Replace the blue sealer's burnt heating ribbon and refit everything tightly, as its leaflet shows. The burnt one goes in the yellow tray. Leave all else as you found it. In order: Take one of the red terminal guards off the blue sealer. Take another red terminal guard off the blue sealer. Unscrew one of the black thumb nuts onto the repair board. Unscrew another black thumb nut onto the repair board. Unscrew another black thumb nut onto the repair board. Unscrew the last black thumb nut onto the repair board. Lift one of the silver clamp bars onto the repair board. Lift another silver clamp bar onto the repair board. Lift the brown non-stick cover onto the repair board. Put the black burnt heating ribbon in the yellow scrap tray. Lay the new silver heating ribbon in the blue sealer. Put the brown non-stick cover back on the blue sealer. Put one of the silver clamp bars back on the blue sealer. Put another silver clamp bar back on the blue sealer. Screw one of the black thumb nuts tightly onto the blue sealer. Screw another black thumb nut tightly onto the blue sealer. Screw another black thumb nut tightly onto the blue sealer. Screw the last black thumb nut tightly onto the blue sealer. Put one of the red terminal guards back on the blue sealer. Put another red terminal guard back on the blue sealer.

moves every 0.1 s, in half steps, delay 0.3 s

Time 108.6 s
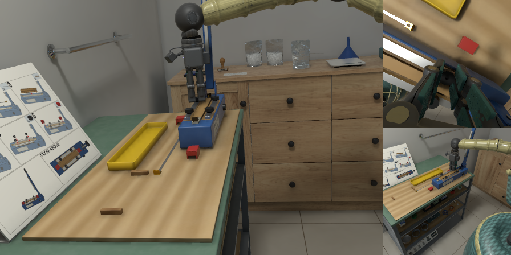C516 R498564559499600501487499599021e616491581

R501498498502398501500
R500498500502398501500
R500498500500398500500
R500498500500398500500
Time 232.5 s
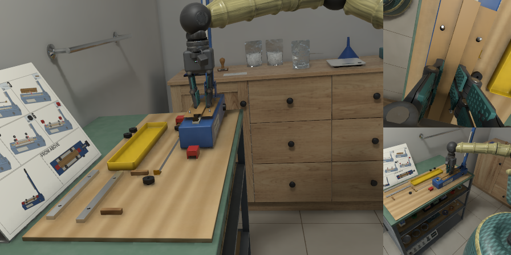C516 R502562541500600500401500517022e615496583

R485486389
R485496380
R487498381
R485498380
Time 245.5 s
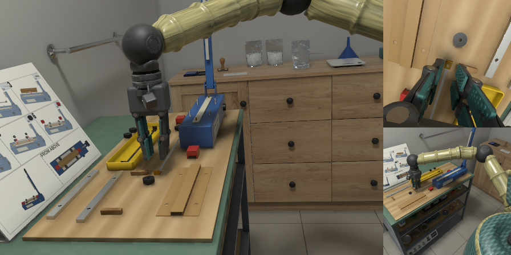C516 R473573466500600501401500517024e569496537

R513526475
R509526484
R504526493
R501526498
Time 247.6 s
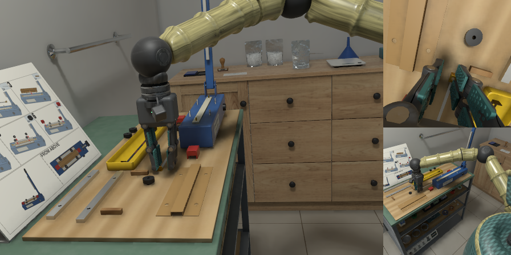C516 R477580468500600500401500517024e570498541

R493490510
hold
hold
R501512498
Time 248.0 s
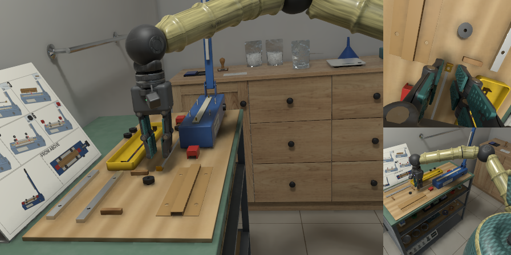C516 R474573471500600500401500517024e571496540

R500524500
R500532500
R501532498
R501528498
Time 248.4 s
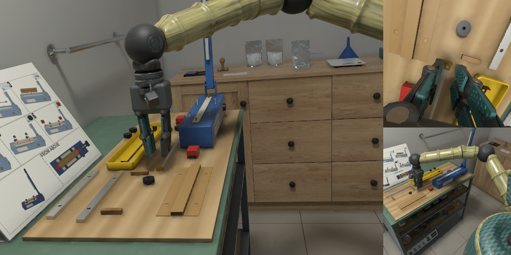C516 R474575471500600500401500517024e570497540

R500522500
R500512500
hold
hold
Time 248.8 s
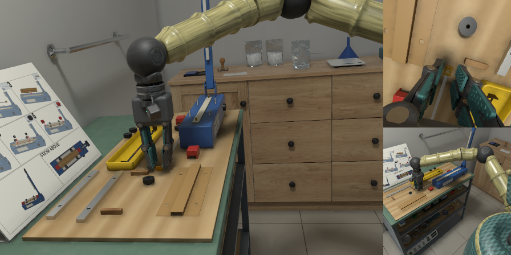C516 R474582471500600501401500517024e569500540

R500500500500502500485
hold
hold
hold
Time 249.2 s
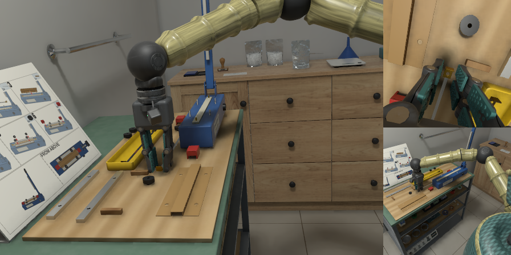C516 R474583471500600500401500517023e569500541

hold
R500498500500500500495
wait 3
R501488498
R501472498
R500448500
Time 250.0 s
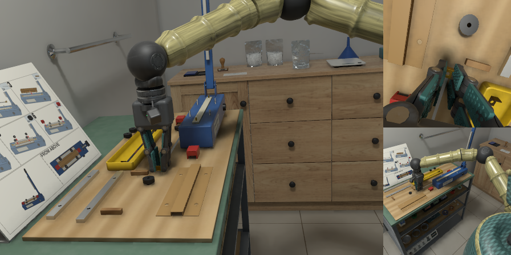C516 R474583471500600500402500517013e569500541

R501428503
R510420515
R523424533
R537444558
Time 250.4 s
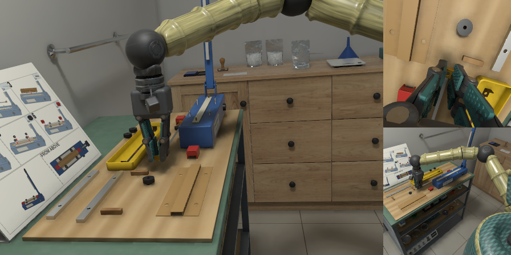C516 R474572471500600500402500518013e571495540

R549466581
R555486591
R559496593501498498500
R556502590
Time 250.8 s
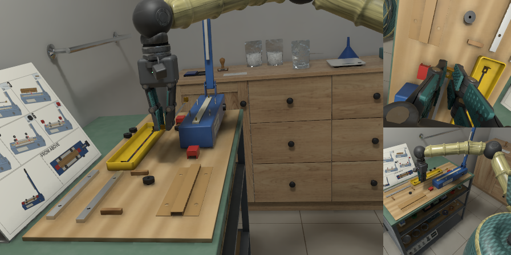C516 R480560481499600500402499517013e578490546

R549506581
R537510561
R525514538
R511510517
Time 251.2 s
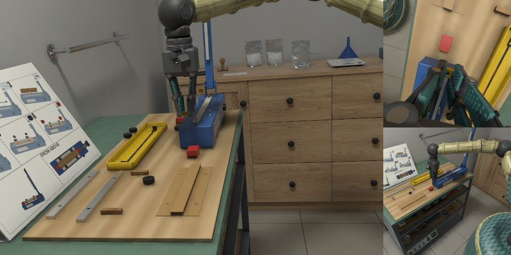C516 R493559503499600501401499517013e596489566

hold
hold
hold
R501506498
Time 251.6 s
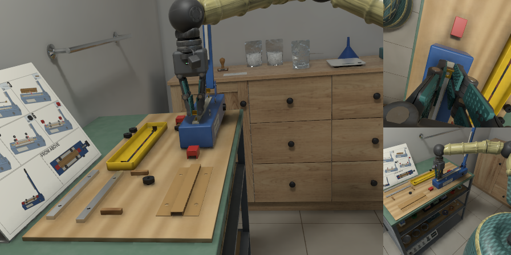C516 R497561508500600501401500517013e599490569

R501514498500502500500
R498520499
R498520499
R501512498
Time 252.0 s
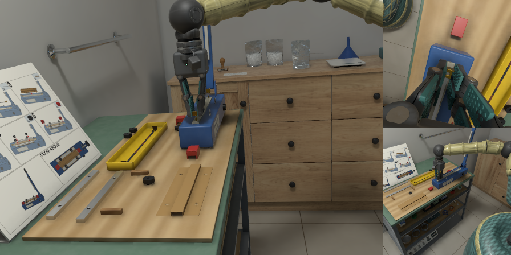C516 R497562508500600501401500517013e599490569

hold
R500500500
hold
R500500500
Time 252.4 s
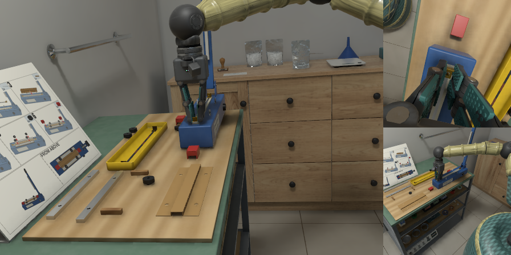C516 R497565508500600501402500517013e599491570

hold
R500500500500500500511
hold
hold
hold
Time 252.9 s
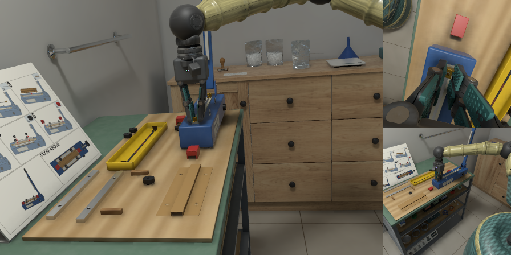C516 R497566508500600501402500517014e599492570

R501498498
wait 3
R499482497
R498466487
R496468452
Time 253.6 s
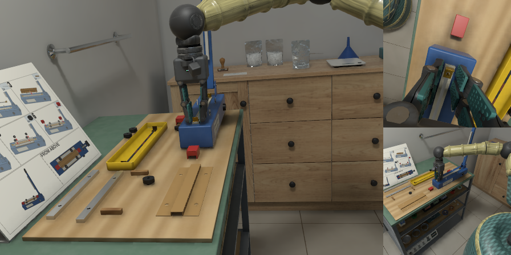C516 R497565508500600501402500517024e599492570

R492482414500498500508
R488494391
R488498387
R490500388
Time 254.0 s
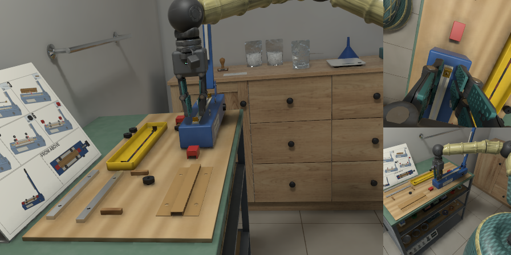C516 R496560501500600500401500517024e595488564

R489500385
R488504387
R488510387
R489518394
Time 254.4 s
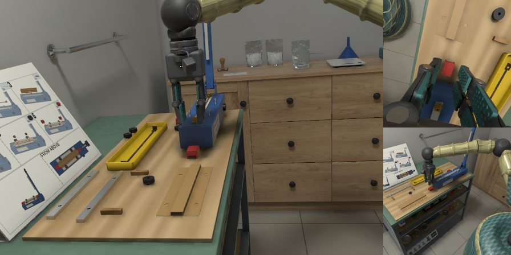C516 R494559479500600501401500517032e587485554

R492526402
R494536419
R495546438
R495548463
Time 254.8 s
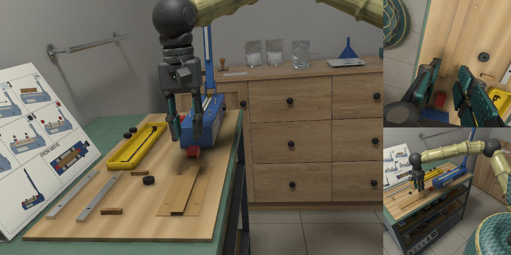C516 R491562452500600501401500517032e573485534

R498542483
R500524496
hold
hold
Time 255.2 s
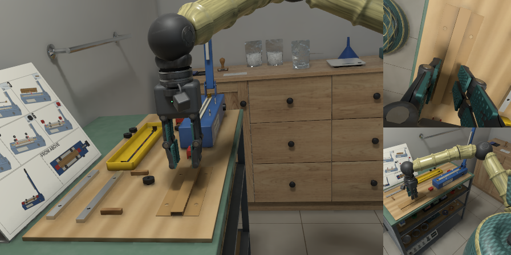C516 R490572440500600501401500517032e568489528

hold
R500518500e499500497
R500534500e495508497
R500538500
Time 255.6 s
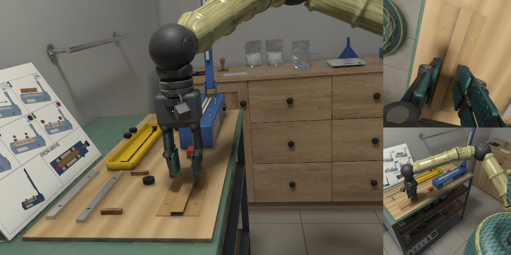C516 R490574440500600500401500517032e568490528

R500532500
R500518500
hold
hold
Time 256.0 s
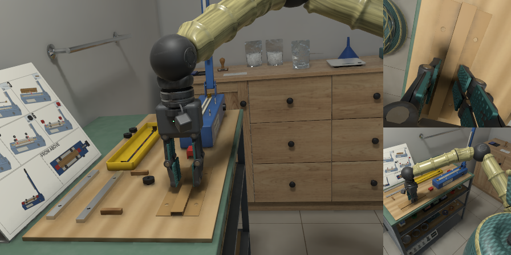C516 R490580440500600500401500517032e566491528

R500498500500498500484
hold
hold
hold
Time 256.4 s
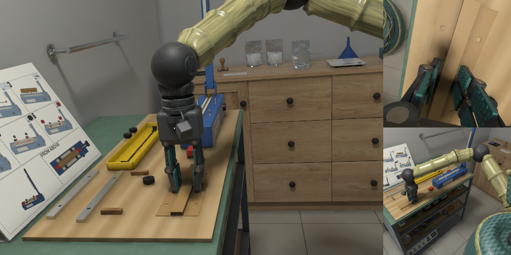C516 R490582440500600500401500516032e566493528

hold
R501500498500500500492
hold
hold
hold
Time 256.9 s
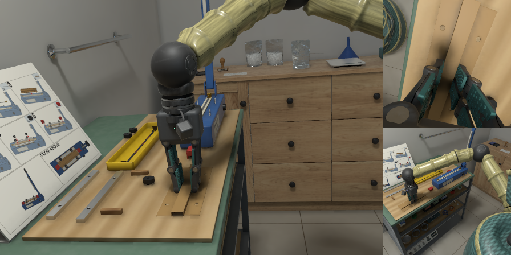C516 R490582440500600500401500516022e566493528

R500486500
R500468500
R500440500
R502418505
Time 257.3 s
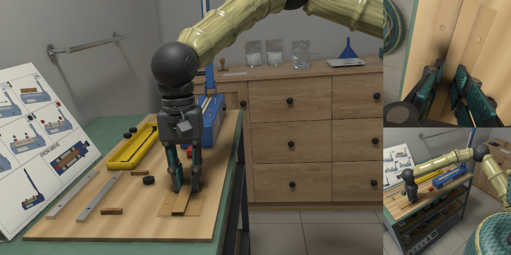C516 R490581440500600500401500516022e566492528

R504414527
R506424551
R511448581500502500500
R513466602
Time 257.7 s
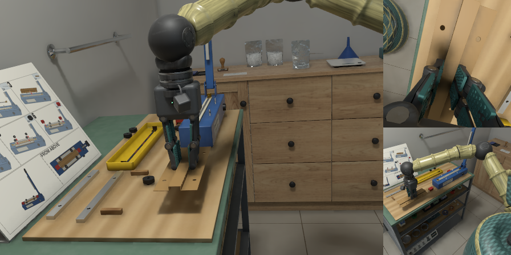C516 R490565442499600500401499516022e571486530

R513482614
R513492619
R513498619
R514500617
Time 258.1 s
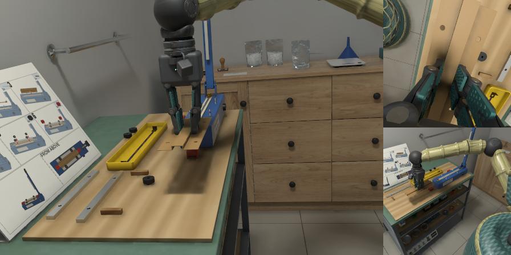C516 R493557464499600500401499517022e581483545

R514500617
R514500617501500498500
R516500618
R516500618
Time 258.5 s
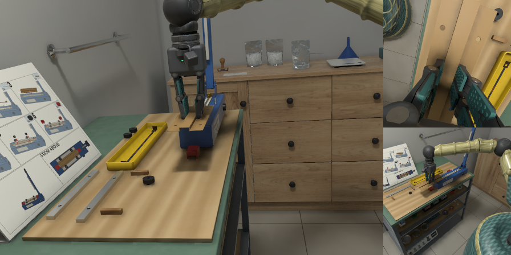C516 R496557490499600500401499516022e593486561

R514498617
R514500617
R512504611
R511510601
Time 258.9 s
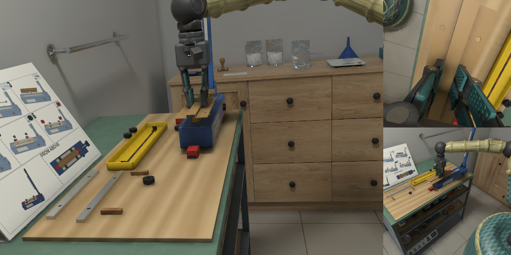C516 R499556516500600500401500517022e605490574

R510516574
R506520544
R501512519
hold
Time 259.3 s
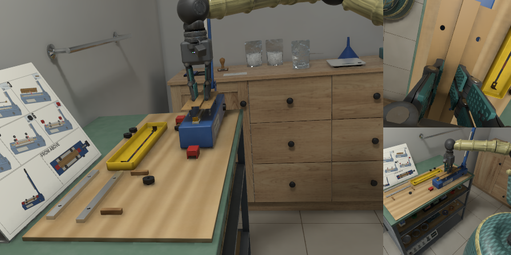C516 R502559538500600500401500517022e614494582

R501498498
hold
hold
R498506499
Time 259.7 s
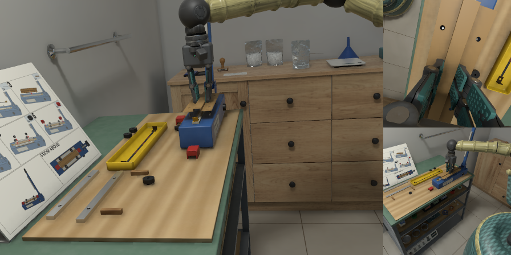C516 R502560541500600501401500517022e615495583

R498512499
R498518499
R501520498
R501520498
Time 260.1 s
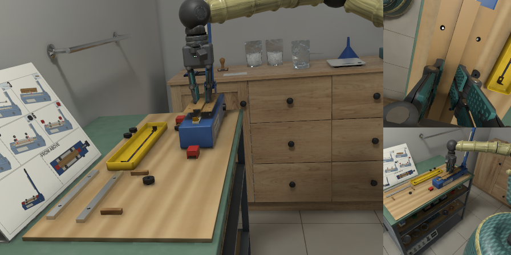C516 R502562541500600501401500517022e614496583

R500518500
R500510500
hold
hold
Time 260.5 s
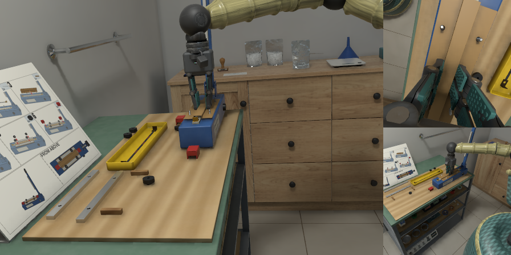C516 R502566541500600501401500517022e614497583

R500502500500502500510
hold
hold
hold
hold
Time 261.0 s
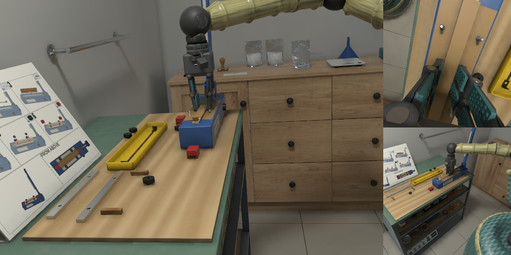C516 R502567541500600500402500517030e614497583

hold
R497478496
R492458489
R469456456
R443470424500498500494
R429486405
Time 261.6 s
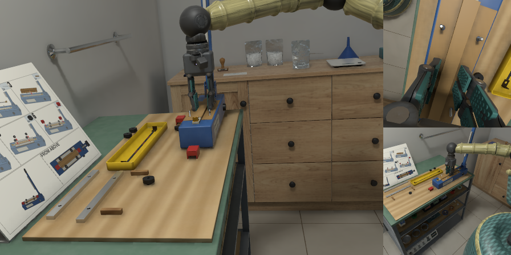C516 R501564540500600500402500518032e613495582

R426496401
R424498400
R423500399
R424500397
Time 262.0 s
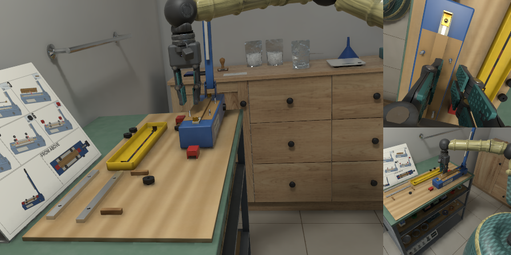C516 R491558526501600500401501517026e602493573

R425500398
R423502399
R423500399501500503500
R424500397
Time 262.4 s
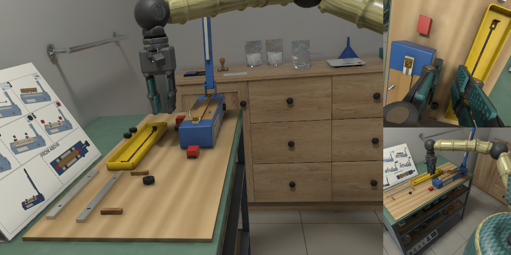C516 R475558504501600500401501517026e583493555

R425502398
R423506399
R424510402
R427518404
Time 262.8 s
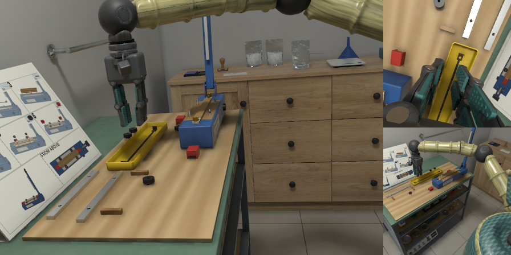C516 R456558479501600500401501517026e563498527

R434528412
R444542427
R455550444
R472552464
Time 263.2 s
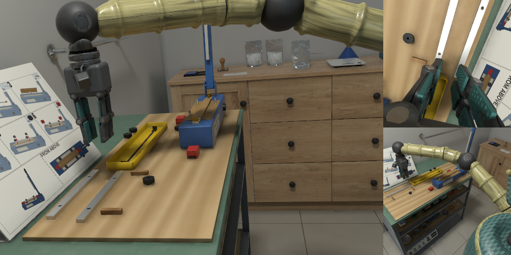C516 R440561458501600500401501517026e550509498

R486548483
R495528497
hold
hold
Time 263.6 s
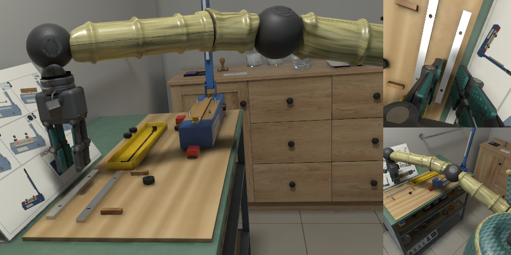C516 R432570447501600500401501517026e547519483

hold
R499500502
hold
R500510500
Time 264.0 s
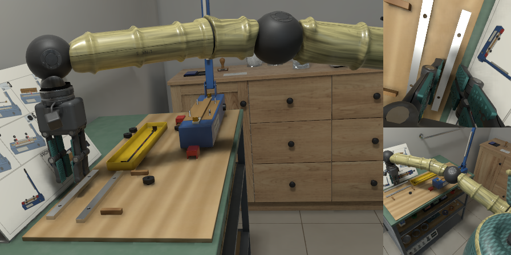C516 R432574446500600501401500517026e546520483

R500530500
R500540500
R500538500
R500524500
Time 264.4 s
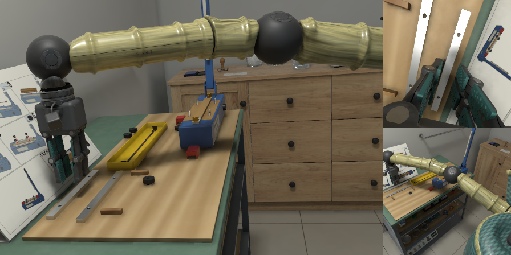C516 R431576447500600501401500517026e546522484

R500510500
hold
R500498500500500500484
hold
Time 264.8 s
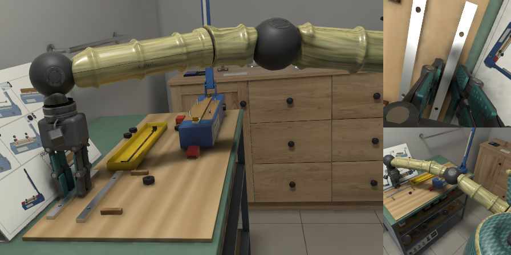C516 R431583447500600501401500517026e546524485

hold
hold
hold
R500500500500500500493
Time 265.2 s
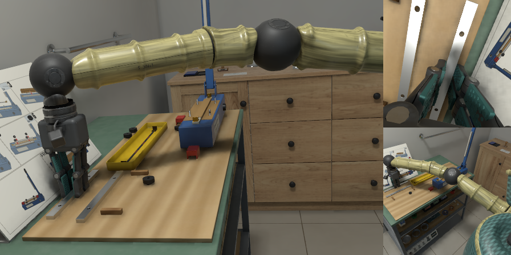C516 R431583447500600501401500517016e545524485

hold
hold
R500484500
R500464500
R503436499
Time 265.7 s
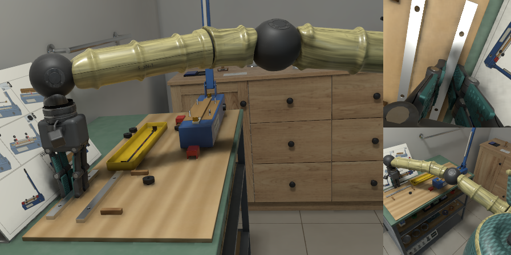C516 R431583447500600501401500517016e545525484

R505414503
R522412523e517438532
R541424547e528420583
R558446573e540416619
